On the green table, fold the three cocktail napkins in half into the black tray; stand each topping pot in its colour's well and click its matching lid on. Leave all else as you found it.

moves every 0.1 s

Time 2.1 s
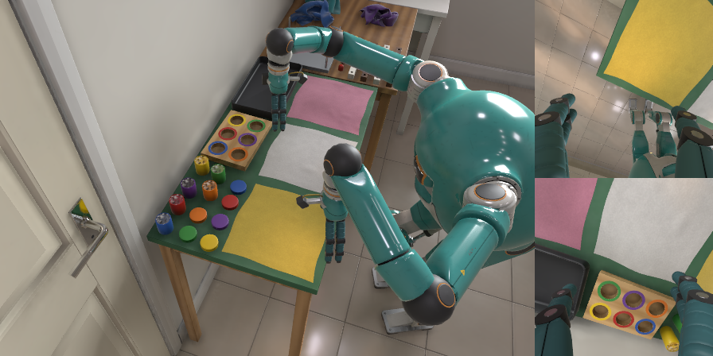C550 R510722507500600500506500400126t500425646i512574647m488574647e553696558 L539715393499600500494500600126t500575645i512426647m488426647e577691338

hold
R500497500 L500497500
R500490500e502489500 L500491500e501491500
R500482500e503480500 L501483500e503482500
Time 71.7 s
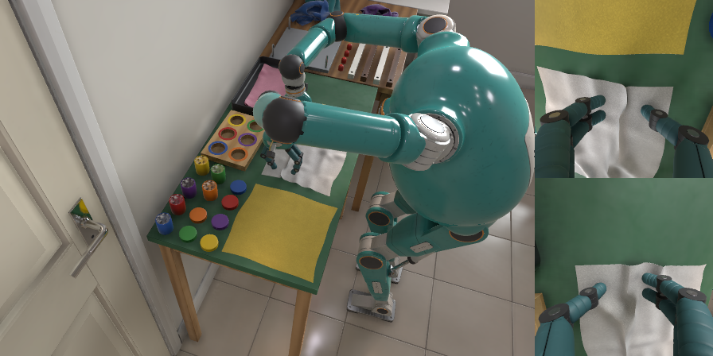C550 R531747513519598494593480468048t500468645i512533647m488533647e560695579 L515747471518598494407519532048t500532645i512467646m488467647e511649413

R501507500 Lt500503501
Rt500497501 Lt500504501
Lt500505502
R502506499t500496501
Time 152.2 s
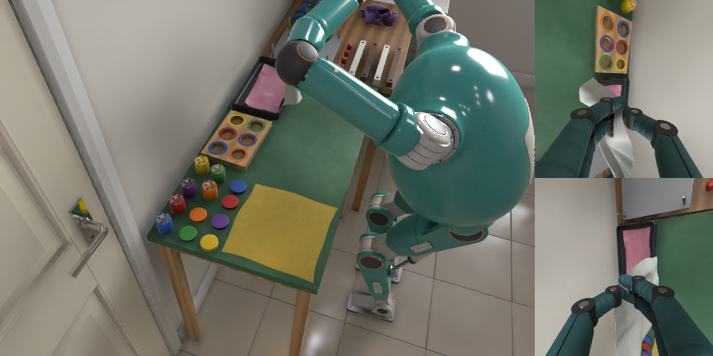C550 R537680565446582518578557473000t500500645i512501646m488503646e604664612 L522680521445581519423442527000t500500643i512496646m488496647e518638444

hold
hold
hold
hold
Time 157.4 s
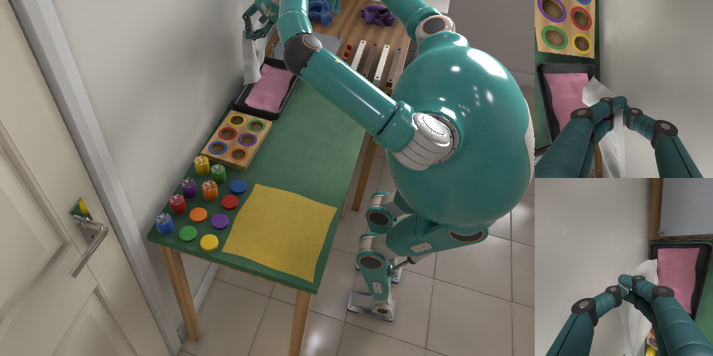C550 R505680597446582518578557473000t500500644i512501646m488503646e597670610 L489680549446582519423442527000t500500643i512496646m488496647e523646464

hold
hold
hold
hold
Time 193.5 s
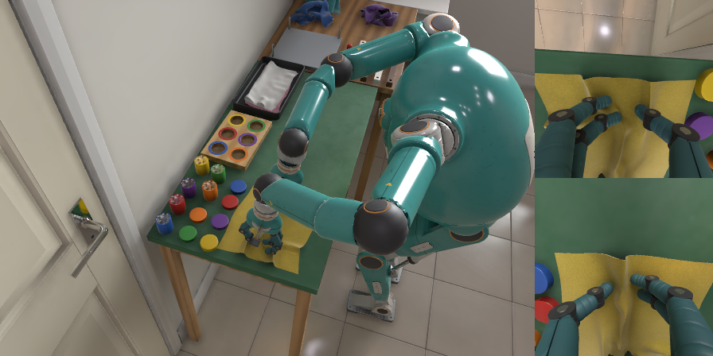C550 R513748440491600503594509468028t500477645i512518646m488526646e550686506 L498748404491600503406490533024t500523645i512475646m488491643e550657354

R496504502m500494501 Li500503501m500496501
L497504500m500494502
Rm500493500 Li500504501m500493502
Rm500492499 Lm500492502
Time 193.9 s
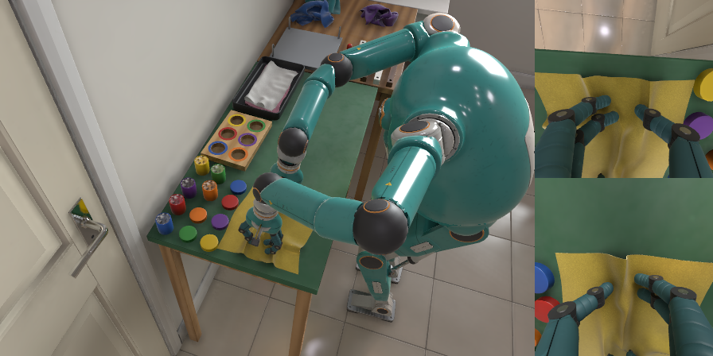C550 R513748440491600502594509468030t500477645i512522647m488526647e550686506 L498748404491600503406490533027t500523645i512474647m488485645e549657354

Rm500492499 Li500506500m500493501
Rm500491499 Lm500495501
Rm500491499 Li500507500
Rm500490499
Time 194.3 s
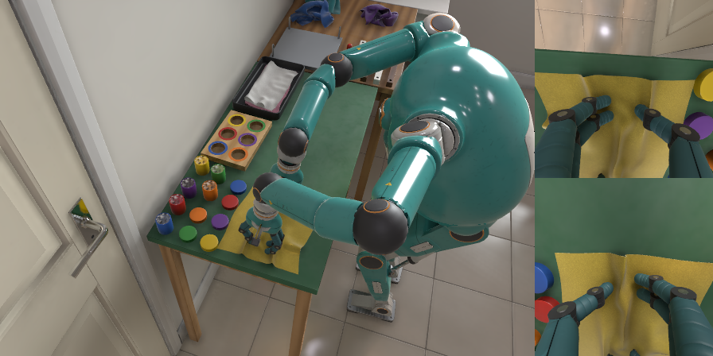C550 R513748440491600502594509468030t500477645i512522647m488525647e550686506 L498748404491600503406490533030t500523645i512475647m488478646e549657354

R496505502501500499500 L498502499501500500500i500508500
R496506502500500496500 L498500499500500499500
R497506502499501495500m500492498 L498498500500501498500
R497506502499501495500 L500496501i500499500
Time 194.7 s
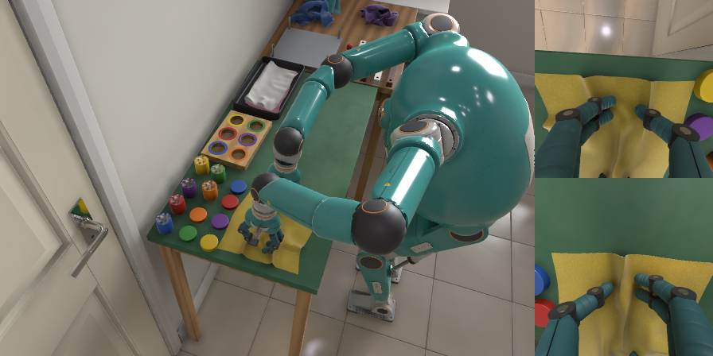C550 R513749440497600501595503468028t500477645i512522646m488522647e550687505 L497748404493600503406492533026t500523645i512482647m488478647e549658355

L500497500500500499500i500496500
R499505501m500497499
Rm500504501
R499505501500500500500t500499501m500506502
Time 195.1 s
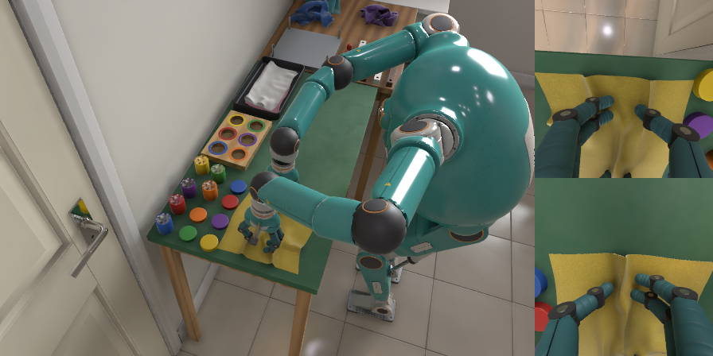C550 R512749441499600500595501467026t500477645i512523646m488517645e551687504 L498747404493600503406493533028t500523645i512478647m488478647e549657355

Rm500506501
hold
Rt500498501
Ri500499501m500503501
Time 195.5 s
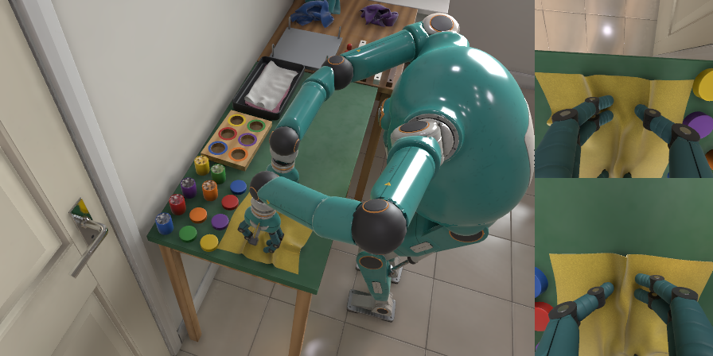C550 R512749441500600500595500468028t500477645i512523646m488522646e551687504 L498747404493600503406493533028t500523645i512478647m488478647e549657355

L499501500
Rt500497501
Rm500503501 L499501499
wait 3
Rt500504500i500495500m500496500 L499500501499500499500t500507500i500492500m500492500
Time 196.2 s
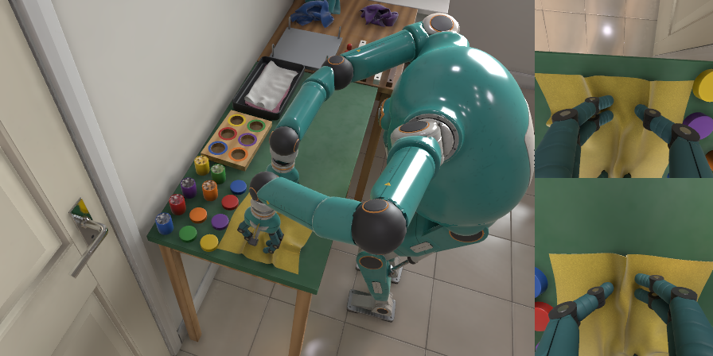C550 R512749441500600500595500467028t500477645i512523647m488522647e551687504 L498747404494600502406493533029t500524645i512478647m488478647e549657355

L498499501499500498500t500509500i500491500m500491500
Rt500505500i500498500m500495500 L497498501499500498500t500507500
Rt500500499i500499500m500495500 L498498501499500498500
Ri500499500m500495500 L498499501499500498500
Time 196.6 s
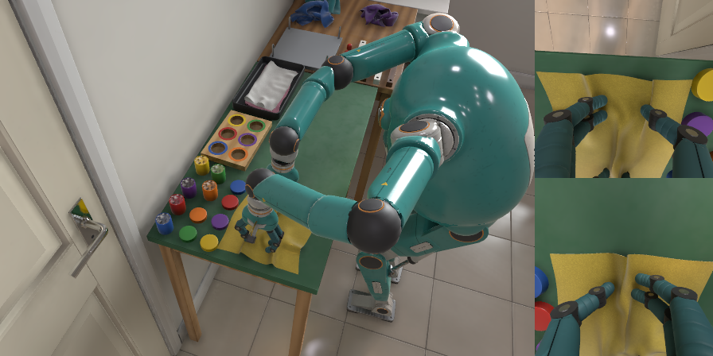C550 R512749441500600500595500468025t500478645i512523647m488517647e551687504 L497746405496600501406496533045t500532645i512469647m488469647e547658355

Ri500499500m500495500 L498499500500500498500
Rm500495500 L498499500500500498500
Rt500504499i500497499m500496499
Rt500517494i500487496m500487495 L499500501499500499500
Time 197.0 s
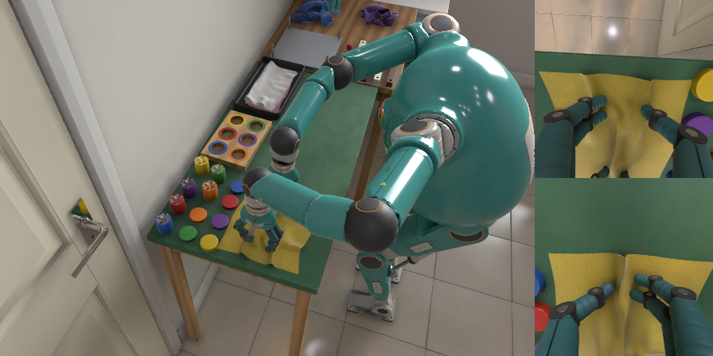C550 R513749440500600500595500468022t500479644i512521646m488515646e551687505 L497746405499600500406499533046t500532645i512469647m488469647e546659356

Rt500528487i500478492m500478490
Rt500528486i500478491m500475489 L498500500500500499500
Ri500483493m500482491
Rt500517491m500482492 L500500500
Rt500517491
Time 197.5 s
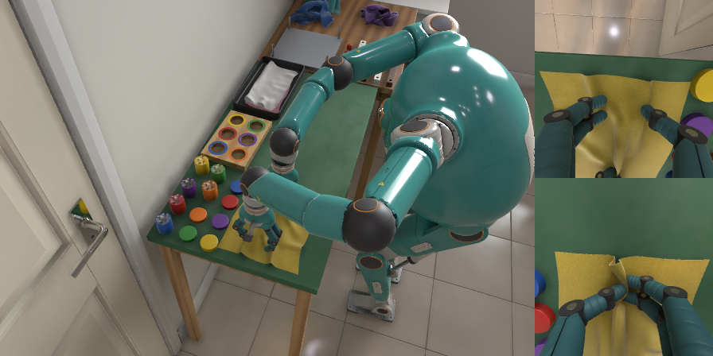C550 R512750440500600500595500468000t500494640i512508643m488505643e551687504 L496745405500600500406500533046t500532645i512469647m488469647e545659356

Rt500518490i500484493m500481491
hold
Rt500519489m500480490
Ri500483492
L499504500
Rt500520488 L499507500
Rm500480489 L499508500
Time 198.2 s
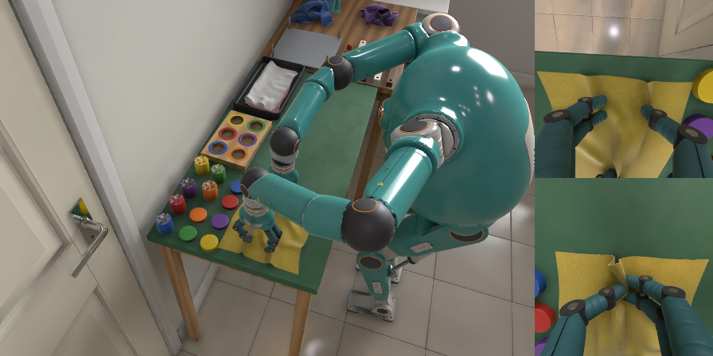C550 R512749440500600500595500468000t500494640i512508643m488504644e551687504 L496747405500600500406500533046t500532645i512469647m488469647e545659356

L499508500
L499507501
L499505501
L500506500
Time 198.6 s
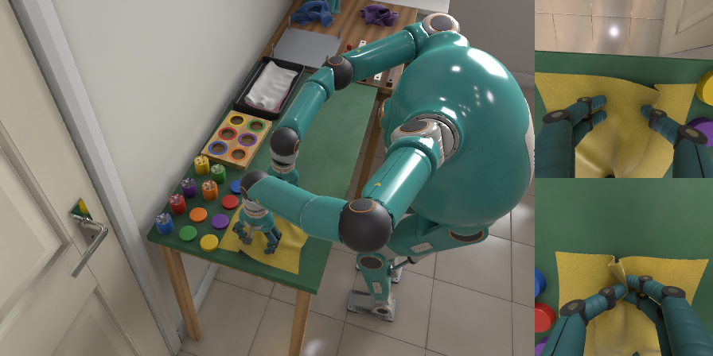C550 R512749440499600500595501468000t500494640i512508643m488504644e551687504 L496749405500600500406500533046t500532645i512469647m488469646e544660357

L500506500
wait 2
L499503500i500501500
L499499501t500501501
L497498501
L495498502
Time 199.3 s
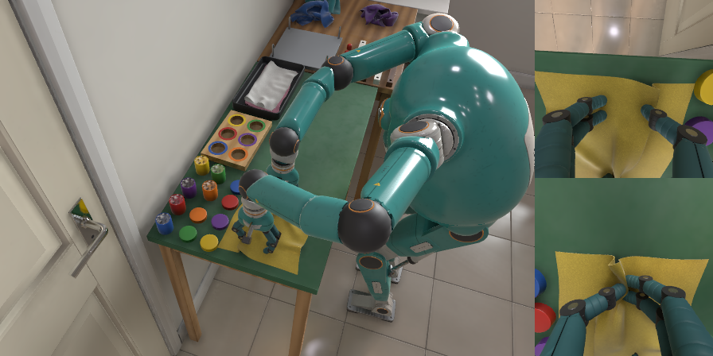C550 R512749440500600500595500468000t500494640i512508643m488504644e551687504 L495748405500600500406500533046t500532646i512469647m488469646e544660357

L495501502
L496504501t500500499
L498506500
L500506500t500501500
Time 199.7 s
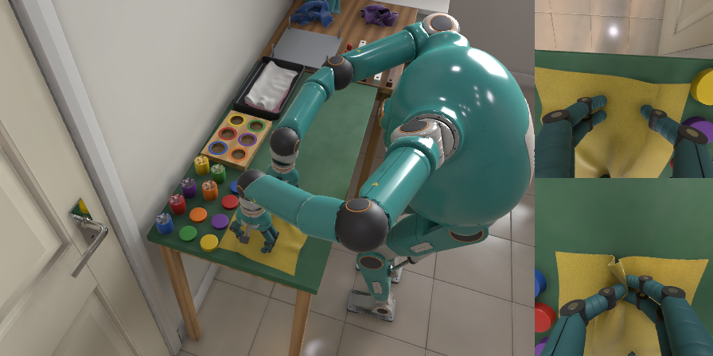C550 R512749441499600500595501468000t500494640i512508643m488504644e551687504 L494749406500600500406500533046t500531645i512469646m488469646e543661357

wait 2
L500500499
L500493499
L499488500
L499487501
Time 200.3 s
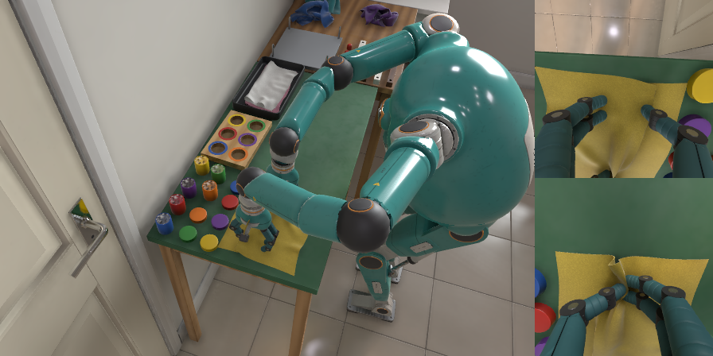C550 R512749440500600500595500468000t500494640i512508643m488504644e551687504 L494746406500600500406500533046t500532645i512469646m488469646e544660357

L498491500
L496495500
L495500501
L495504501
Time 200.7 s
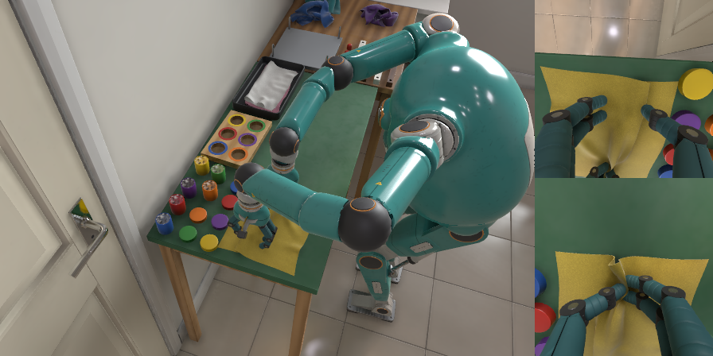C550 R512749440500600500595500468000t500494640i512508643m488504644e551687504 L493743406500600500406500533046t500532645i512469646m488469646e544660357

L497508500
L499511500
L500512500
L500511500
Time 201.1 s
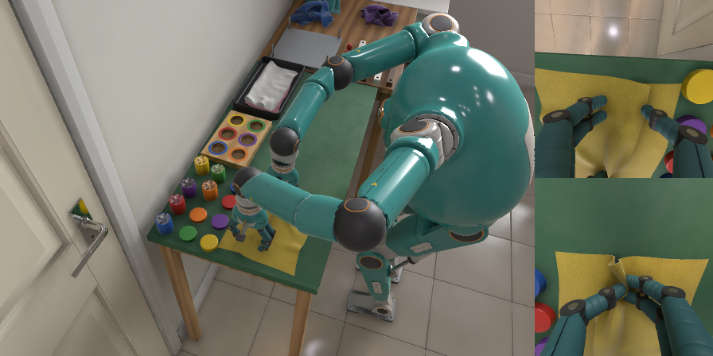C550 R512749440500600500595500468000t500494640i512508643m488504644e551687504 L492748406500600500406500533046t500532645i512469646m488469646e542661358

L500508500
L500506500
hold
hold
Ri500483492 Lt500495500i500505500m500505500
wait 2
Lt500501500
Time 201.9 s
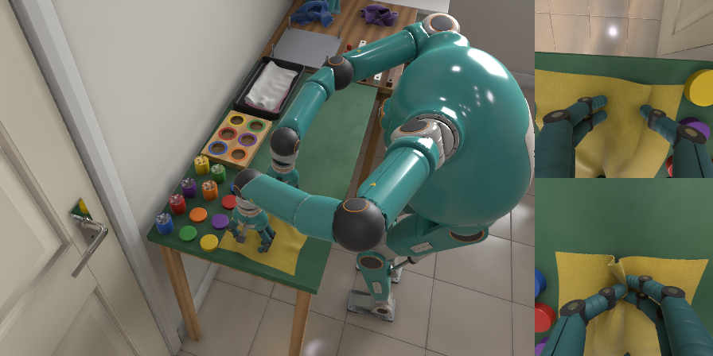C550 R512749440499600500595500467000t500494640i512508643m488504644e551687504 L492749406499600500406499533045t500531645i512470647m488469646e542661358

Li500505500m500505500
Lt500499500i500501500m500501500
L499506500t500486497i500509498m500509498
Lt500474492i500519495m500519495
Lt500466485i500527491m500527491
Lt500474488i500524492m500526492
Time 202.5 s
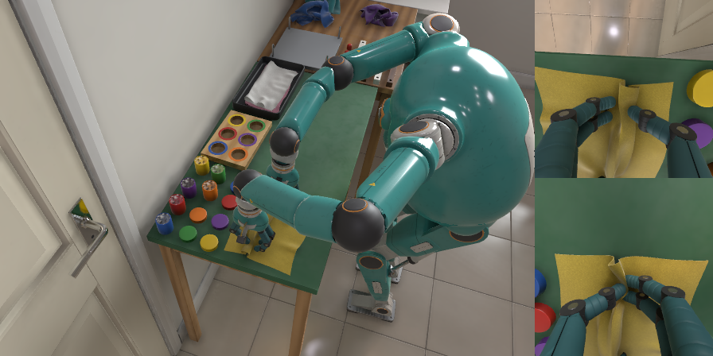C550 R512749440500600500595500467000t500494640i512508643m488504644e551687504 L492750406500600500406500533006t500508638i512486642m488484643e541662358

Lt500484493i500517494m500519494
Lt500490497i500514496m500514496
Lt500489496i500514495m500515495
Lt500488494i500515494m500516494
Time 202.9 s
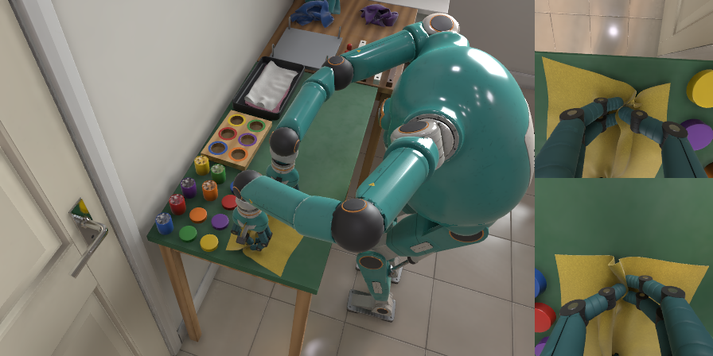C550 R512749440500600500595500467000t500494640i512508643m488504644e551687504 L492750406500600500406500533000t500502637i512491642m488490642e541662358

Lt500486493i500516493m500517493
Lm500517493
Li500517493
Lt500485492i500518492m500518492
hold
Li500518491m500519492
Lt500484491
Li500519491
Lm500520491
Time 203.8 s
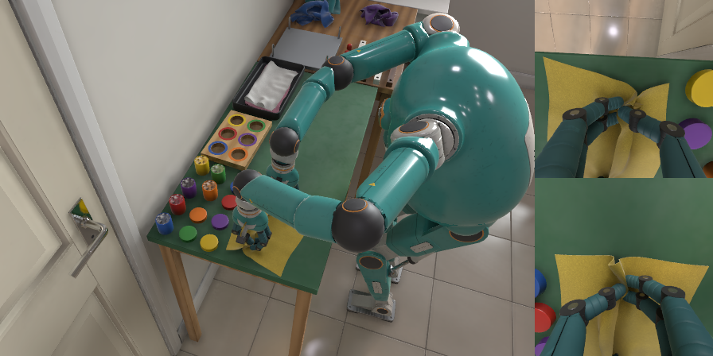C550 R512749440499600500595500467000t500494641i512508643m488504644e551687504 L492749406500600500406500533000t500501639i512492644m488491644e541662358

hold
Lt500483490i500520490
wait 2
R499497501 L500498500m500521490
R499491501 L501492500
R499484500t500520488m500480489 L501485501t500482489
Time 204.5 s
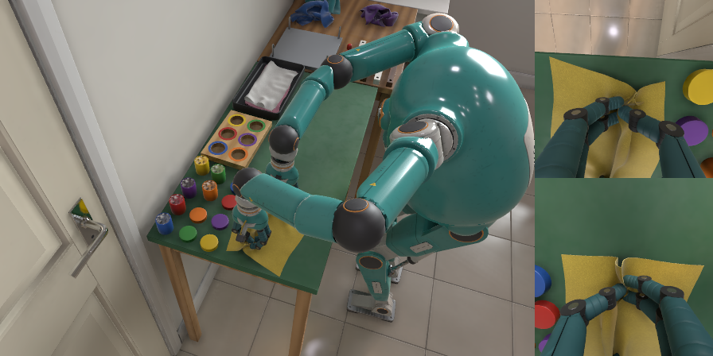C550 R512747441500600500595500467000t500495640i512506643m488504644e550686505 L492747406500600500406500533000t500501639i512492645m488491645e542661358

R500480500t500520488i500484492 L502480501i500521489
R500477500m500479489 L504477500m500521489
R499476500500500499500 L505476500
R499475500t500520488i500484492 L505475501
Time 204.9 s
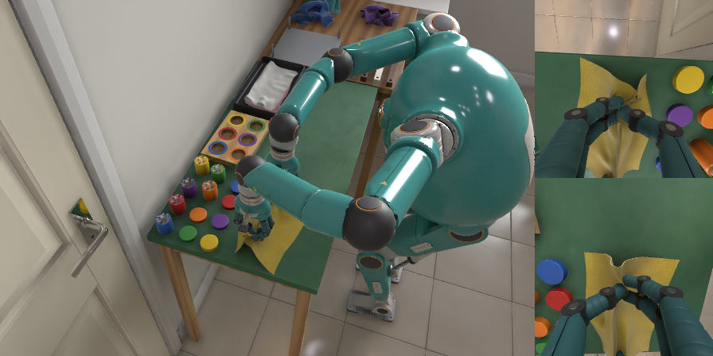C550 R512736441500600500595500467000t500495641i512506643m488503644e550681505 L494737406500600500406500533000t500501640i512492645m488491645e545658356

R499474501 L505474500
R499473502t500521487 L505473500
R499473502i500484491 L505473500
R500475501m500479488 L504474500
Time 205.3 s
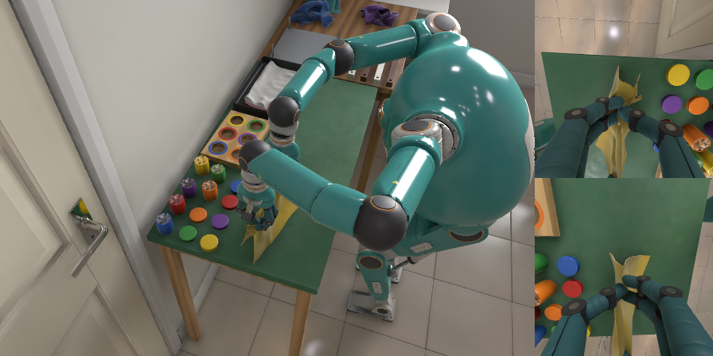C550 R511724441500600500595500467000t500495641i512506643m488503644e550675505 L496725406499600500406499533000t500501640i512492645m488491645e549655355

R500476501e501483501 L503476500
R500477502 L503478500
R500479502 L503479500
R500483501 L502482500
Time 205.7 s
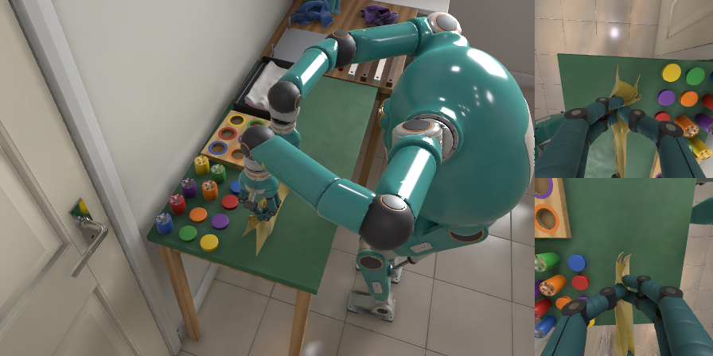C550 R512715442500600500595500468000t500495641i512506643m488503644e550669505 L497715406499600500406499533000t500501640i512492645m488491645e552654354

R500487501 L501486500
R500493501
L500498500
R500500500
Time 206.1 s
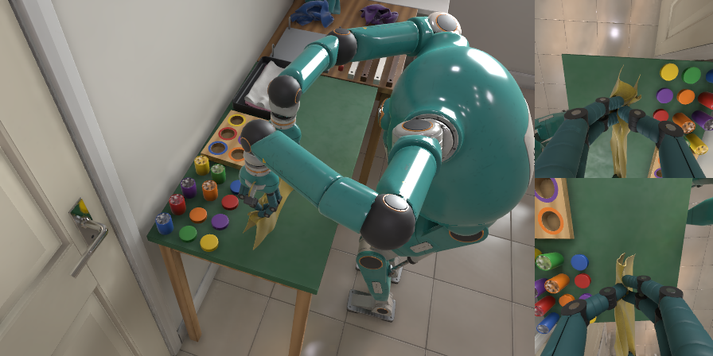C550 R512712442500600500595500468000t500495641i512506643m488503644e550667505 L498712406500600500406500533000t500501640i512492645m488491645e552653354

hold
hold
hold
hold
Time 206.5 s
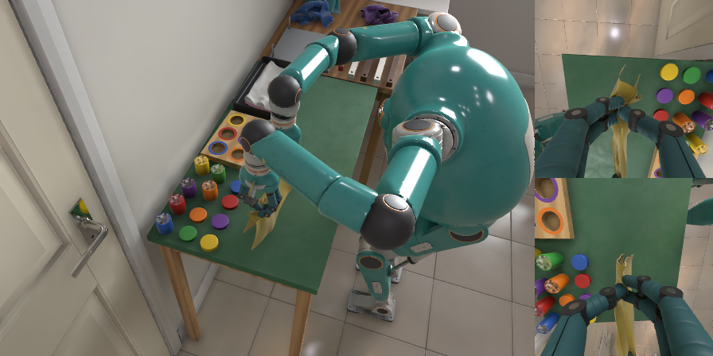C550 R512712442500600500595500468000t500495641i512506643m488503644e550667505 L498712406500600500406500533000t500501640i512492645m488491645e552653354

hold
hold
hold
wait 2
Lt500499501i500503498m500503500
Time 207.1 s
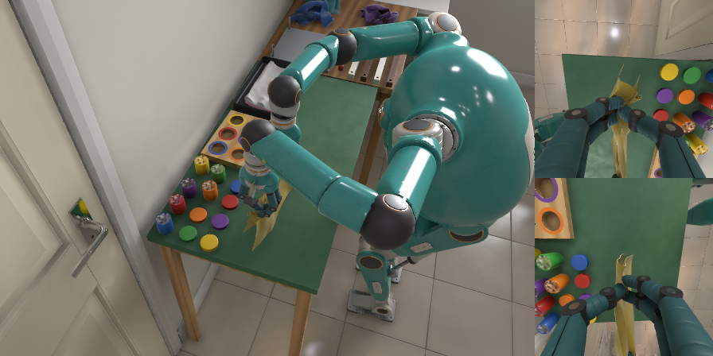C550 R512712442500600500595500468000t500495641i512506643m488503644e550667505 L498712406500600500406500533000t500501640i512492645m488491645e552653354

Lt500503503i500486501
Li500486501m500504500
Li500487501
hold
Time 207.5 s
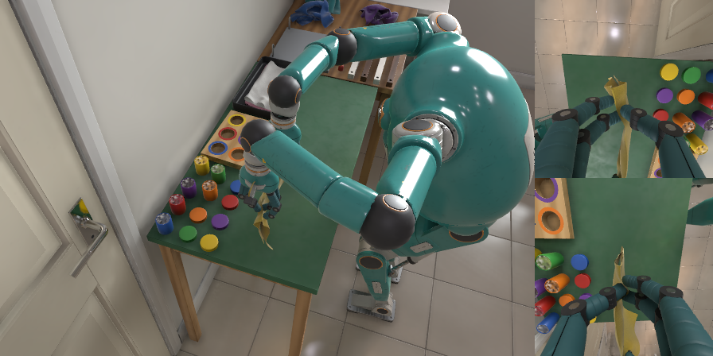C550 R512712442500600500595500468000t500495641i512505643m488503644e550667505 L498712406500600500406500533002t500504642i512478646m488492646e552653354

hold
hold
hold
hold
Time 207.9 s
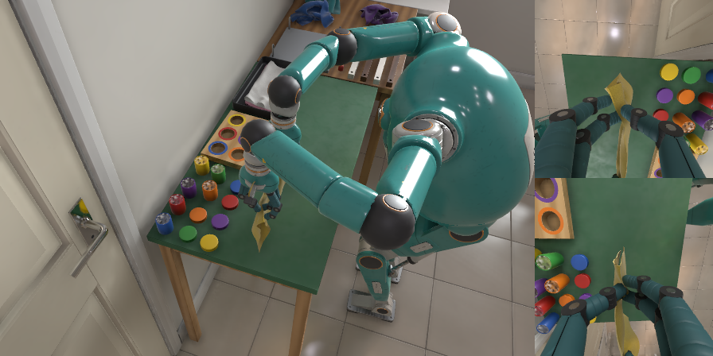C550 R512712442500600500595500468000t500495641i512505643m488503644e550667505 L498712406500600500406500533003t500504643i512476647m488492646e552653354

hold
hold
hold
hold
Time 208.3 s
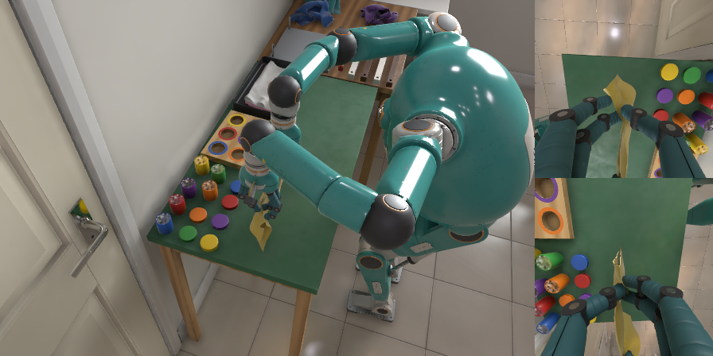C550 R512712442500600500595500468000t500495641i512505643m488503644e550667505 L498712406500600500406500533003t500504643i512476647m488492646e552653354

hold
hold
hold
hold
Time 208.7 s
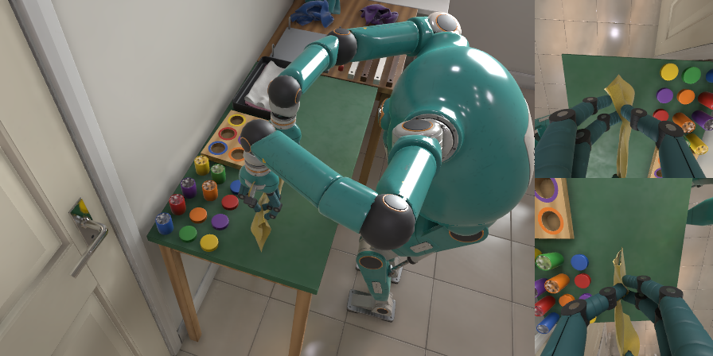C550 R512712442500600500595500468000t500495641i512505643m488503644e550667505 L498712406500600500406500533003t500504643i512476647m488492646e552653354

hold
hold
hold
hold
hold
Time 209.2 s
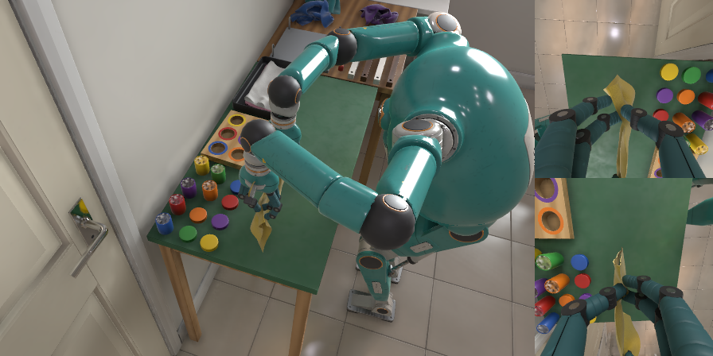C550 R512712442500600500595500468000t500495641i512505643m488503644e550667505 L498712406500600500406500533003t500504643i512476647m488492646e552653354

R499497505501499501500 L503498504500499500500
R499494509502498501500 L505496508501498500500
R500492512502498501500 L506495511502497500500
R501492513503498502500 L505495512503497499500
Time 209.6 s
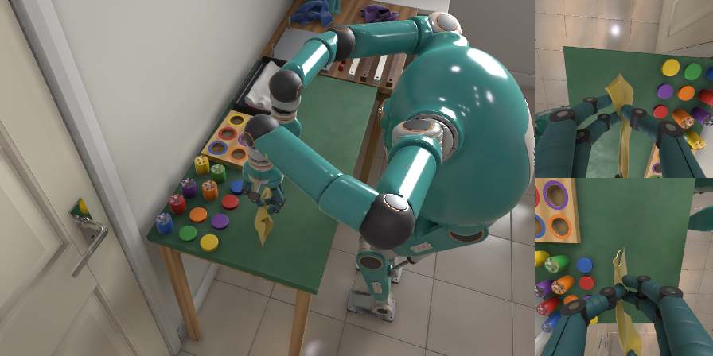C550 R511709446498600503595502470000t500495641i512505643m488503644e549666508 L500711410500600502405499530003t500504643i512476647m488492646e552653354

R501491514503497502500 L505494514503497499500
R501491515503496501500 L505494515503497500500
R502490516504496501500 L506494516503497500500
R502490517504496502500e498488514 L506494517503496500500
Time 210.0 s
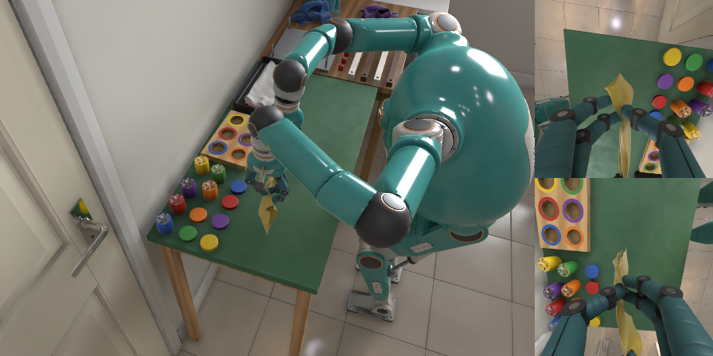C550 R512705453496600508597506476000t500495641i512505643m488503644e548663513 L502708416500600507403499525003t500504643i512476647m488492646e550653355

R502490518504496502500e499482516 L507494518503496500500
R502490519504496501500e500480515 L507494519504496500500
R502490520504496501500e500483516 L507495520504496500500
R502490521504496502500e501484517 L507496521504496500500
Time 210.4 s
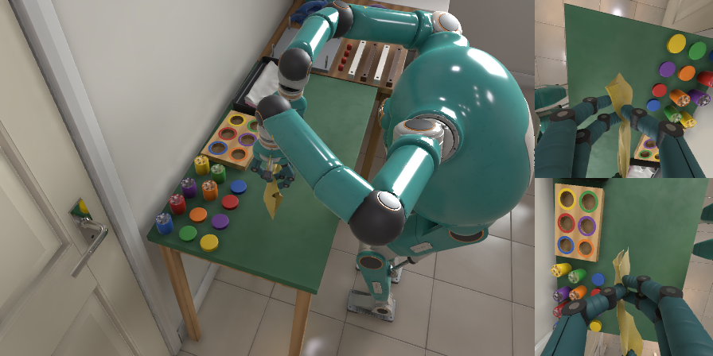C550 R513701462492599514598510482000t500495641i512505643m488504644e548656520 L506705425499599512402497519003t500505643i512476647m488492646e548653356

R501491522505495502500e502484517 L508497522505495500500
R501491522506494502500e504481515 L509497523506494500500
R501490523506493502500e505478514 L509497524506494500500
R501492524507493502500e506481516 L509499525506494500500
